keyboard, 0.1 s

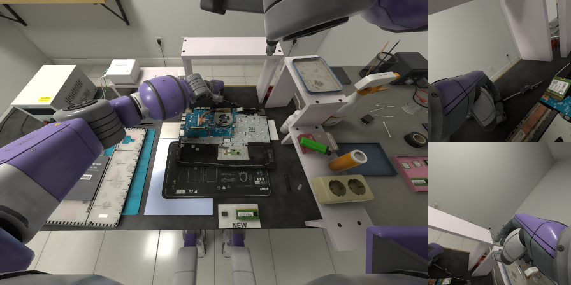R 122 164 316, 17 91 39, 35 -42 84, 21, tips 15 29 125, 23 64 125, 6 65 125, -10 40 66. L 30 503 481, 20 97 11, -36 18 -92, 0, tips 18 -36 105, 19 -53 108, 7 -43 72, -10 -40 64. Base. Head 0 63. Camera 500, 0 89 45, 100 0 0

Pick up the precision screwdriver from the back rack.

L> r1 middle 0 0 -2 ring 0 0 -2
